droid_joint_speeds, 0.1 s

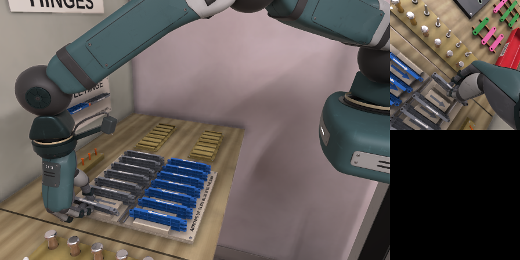R joints -37 64 60 55 -61, 558 346 63, 8 -60 -80, -11 79 -60, 4, tips 15 37 125, 23 57 125, 6 56 125. Torso joints 635. Base. Camera 215 647 414, 34 -85 -41, -92 -39 4

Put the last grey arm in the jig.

[0.09, -0.03, 0.19, -0.16, -0.17, 1.00, 0.000, 0.000, 0.000, 0.000, 0.000, 0.000, 0.000, 0.000, 0.000, 0.000, 0.000, 0.000, 0.00]
